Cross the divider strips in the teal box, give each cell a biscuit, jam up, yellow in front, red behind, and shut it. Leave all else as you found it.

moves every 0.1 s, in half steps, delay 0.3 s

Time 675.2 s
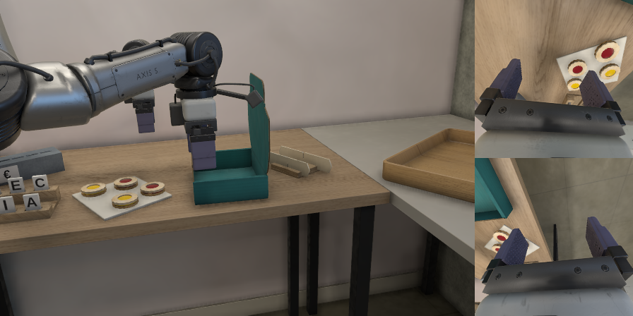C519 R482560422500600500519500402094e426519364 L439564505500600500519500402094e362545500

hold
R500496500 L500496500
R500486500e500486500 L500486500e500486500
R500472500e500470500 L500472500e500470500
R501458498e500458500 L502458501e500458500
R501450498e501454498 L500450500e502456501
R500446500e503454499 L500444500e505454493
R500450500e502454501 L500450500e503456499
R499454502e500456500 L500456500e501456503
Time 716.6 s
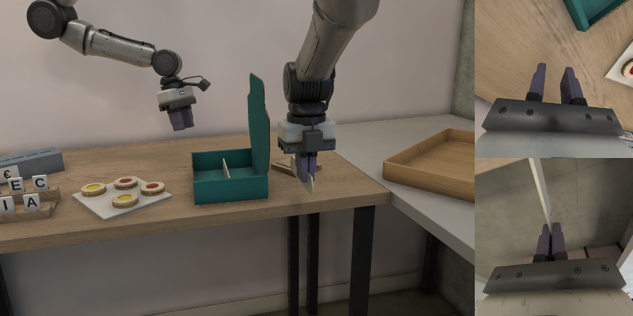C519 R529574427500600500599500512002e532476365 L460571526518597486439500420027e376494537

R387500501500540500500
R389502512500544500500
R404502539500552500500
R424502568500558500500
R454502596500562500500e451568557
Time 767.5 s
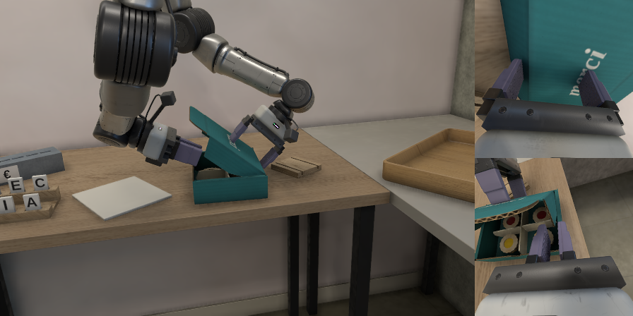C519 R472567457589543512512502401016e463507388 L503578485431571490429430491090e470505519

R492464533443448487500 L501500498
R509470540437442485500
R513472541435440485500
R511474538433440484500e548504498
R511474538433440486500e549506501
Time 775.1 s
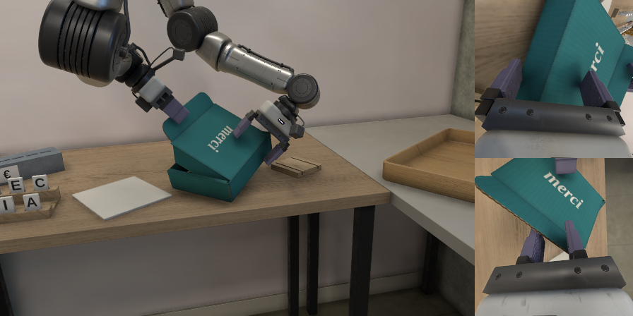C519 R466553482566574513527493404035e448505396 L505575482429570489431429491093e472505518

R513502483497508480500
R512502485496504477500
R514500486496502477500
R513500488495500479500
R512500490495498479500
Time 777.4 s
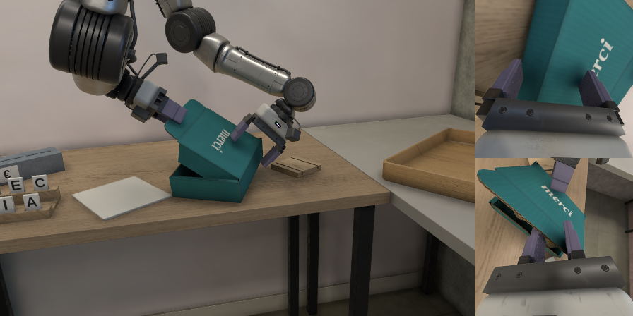C519 R466554479581558512541460418032e450506397 L503577484430570490430429490091e471505519

R515500495488486487490e525506495
R514502497488484487500
R514502497486482486500 L494506504
R514502497486482486496
R514502497485482488500
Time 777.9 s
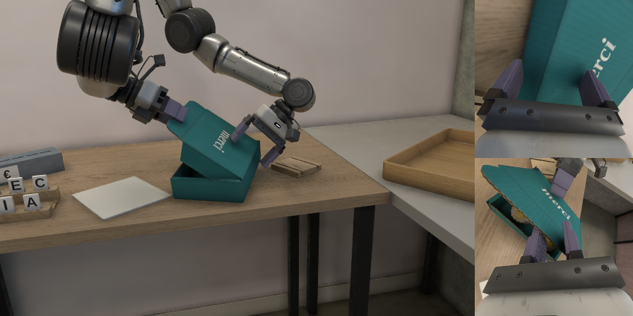C519 R467554478583553517548448429027e454507396 L503578485430571490430430490090e470505519

R512502496485482488500
R510502497485482488500
R505502498488486491500
hold
hold
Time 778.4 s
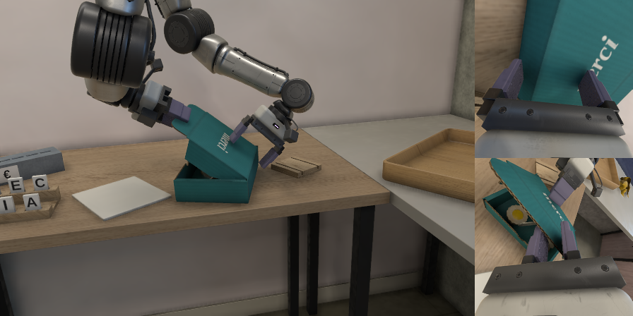C519 R469554478584549523553436444024e457508394 L503578485431571490429430491090e470506519

R500500500500500500500
hold
R500500500492494499500
R498502499483488500500
R498502499477484500500
R500502500473484498500
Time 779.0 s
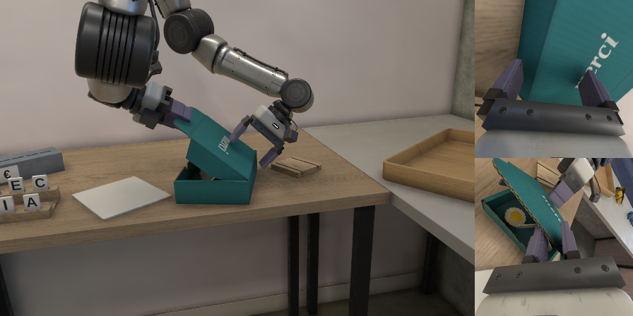C519 R470554478584548525554432450024e459508393 L503578485431572490429430491090e469506519

R500500500471482498500
R500502500473482498500
R498502499473482498500
R498502499475484499500
R500500500483490500500
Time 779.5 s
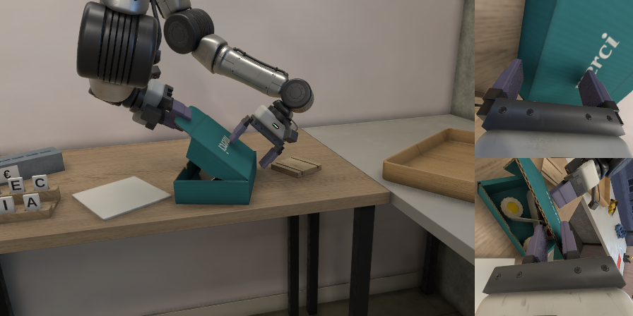C519 R470554477581553525558423475023e460508392 L503578485431572490429430491090e469506519

hold
hold
R500500500500500500500
hold
R500500500500500500477
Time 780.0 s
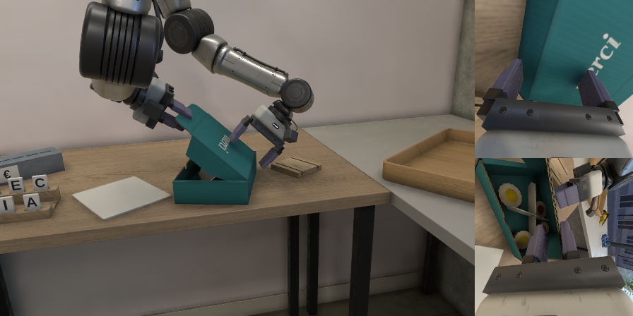C519 R469555477579556525560420492023e461508392 L503578485431572490429430491090e469506519

R498502499
R499504497499500502500
R499504497
hold
R498502499
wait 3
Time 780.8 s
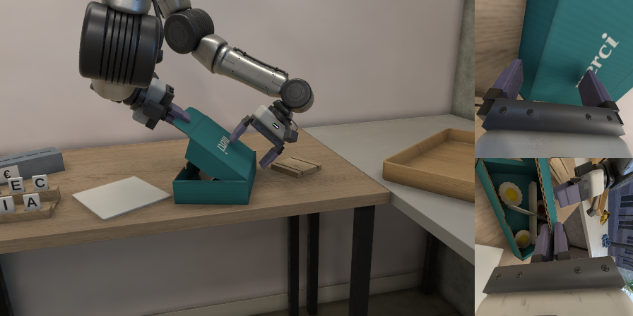C519 R469555477578557525560421493003e461508392 L503578485431572490429430491090e469506519

R503500499502498501500
R503500499502494501500
R507500498500490500500
R509500499500488500500
R511500500500486500500
R511500500500486500500
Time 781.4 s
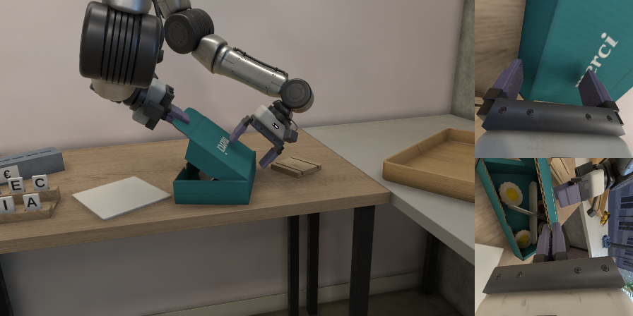C519 R469555477578557526561421494002e461508391 L503578485431572490429430491090e469506519

R511500498500484500500e533500485
R511500498500484500500
R513500499500486500500
R511500500500486500500
R509502499500488500500
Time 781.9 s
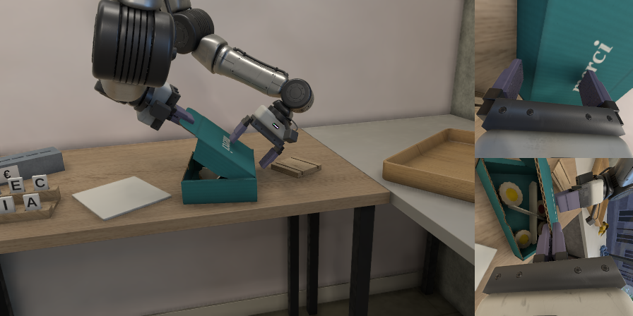C519 R472555477573557536561421502002e469507386 L502578485431572490429430491090e469506519

R507502498500492500500
R504500500500496500500
hold
hold
L509488503
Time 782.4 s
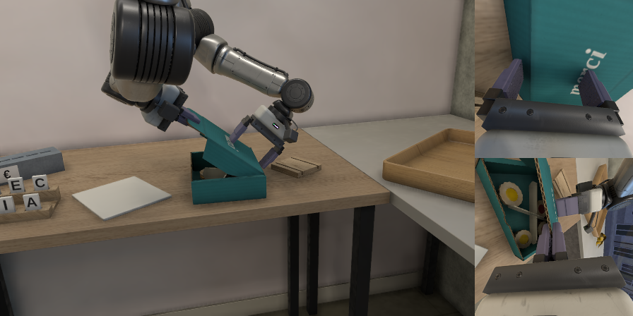C519 R474555476570557543560421508002e474507384 L503578485431572490429430491090e469506519

L520474510
L528456528503496499500
L526446546503490497460
R500502500 L513448552512470492460
L500458547518450485460e434522557
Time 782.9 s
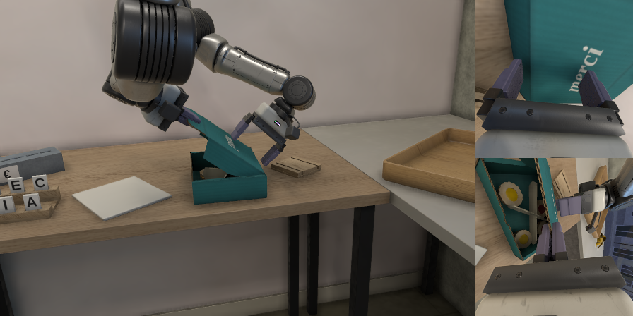C519 R475555476569557544560421508002e474507384 L505575486431572490429430491090e470506522

L490466539524436481460e428520567
L489470536524434481460e432512579
L489472534524434481460e434508569
L489472534524434481466e428508546
L489472534524434481500
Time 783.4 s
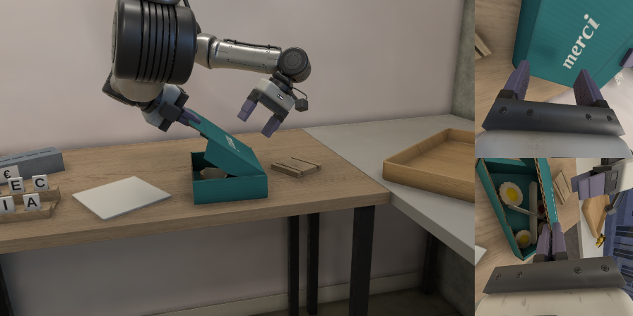C519 R475555476569557544560421508002e474507384 L507563498446581478431442455062e455510538

R500498500 L489472534522434481500
R506490500500500506500 L491472537522434481500
R515482501499500515500 L490472539524434481500
R529470502497500526500 L492472540524436481500
R539462504496500533500 L492470540525436479500
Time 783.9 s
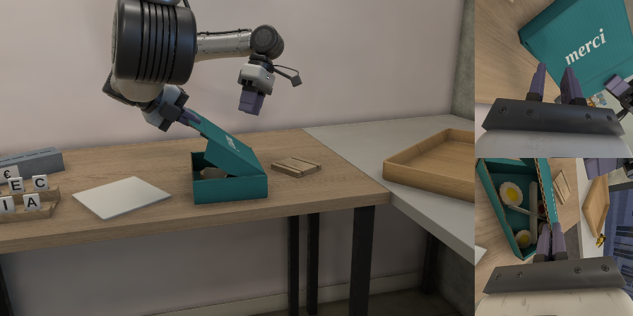C519 R475555476569557544560421508002e474507384 L505556505473592473458463417024e440511544

R547460507497500537500 L491470541525436479500
R548462507497500537500e554494492 L489470541524436481500
R553464507497500537500 L489470541524436481500
R555468508497500537500 L490470539524436481500e450498445
R555472508496500539500 L489474534521444482500e458498442
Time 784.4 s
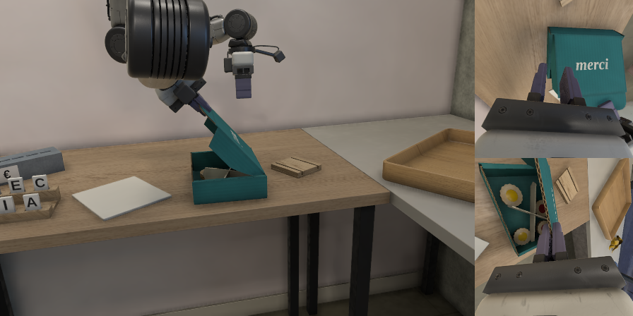C519 R483547477552575541579440511002e483505380 L502548517505599489514488402024e419511541

R555474508496500539500 L490478528516456487500e472498455
R559478507496500539500 L496488518509476493500
R561482508496500539500 L500496506
R561488508494500538500
R559492507495500537500
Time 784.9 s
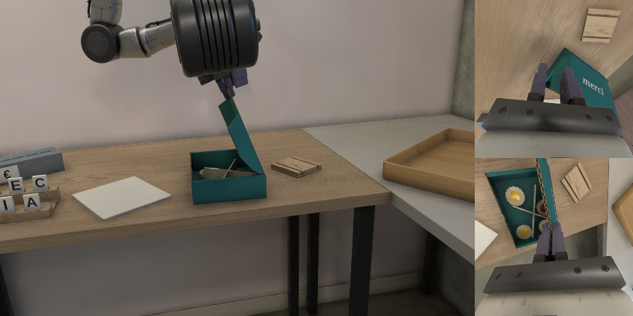C519 R496540479526589538594467512002e496504381 L499542525518598511555499417024e411511531

R547494507497500531500
R533496504499500521500
R516498502500500513500
hold
hold
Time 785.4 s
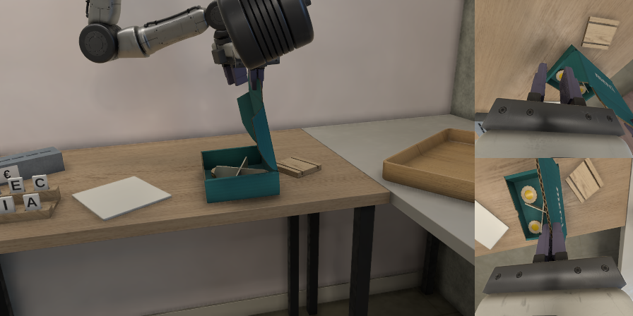C519 R511537481497594534599498513002e511501384 L499541526519597513558500419024e411511530

hold
hold
hold
R491502501 L486502493500506500500
R483504500 L468504482500512500500
R475504499499500502500 L443510464499522502500
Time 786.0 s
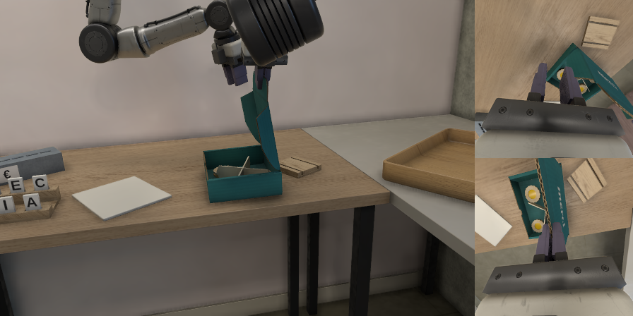C519 R513537481492594534599504513002e513500384 L499541526519597513558500419024e411511530

R475504497499500504500 L429518450499532504500
R478504496500500506500 L429532439499542504500
R480504497500500511500 L440548433499548504500
R486502497498500516500 L463564428499554504500
R494502500499500521500 L482572427500556504500
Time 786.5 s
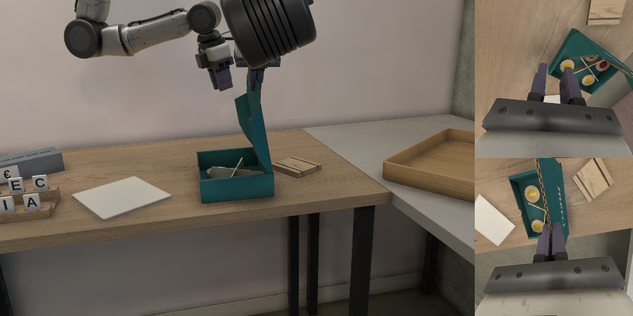C519 R508538481491594533599505513002e511501384 L487544518519598509542500409024e401508532

R496502499498500523500 L496578430500556504500
R496500499499500521500 L500580432500554506500
R496500499499500515500 L501580434498554506500
L504574437499552504500
L504558450499540504500
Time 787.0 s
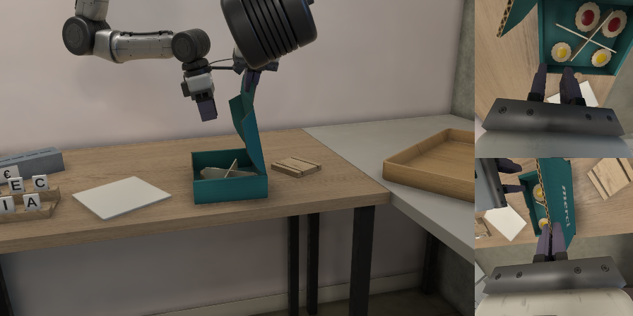C519 R505538480477592531597520513002e511501384 L481561500518598500496501400024e398506536

L502540465499528502500
L500520483499514502500
hold
L500500500
hold
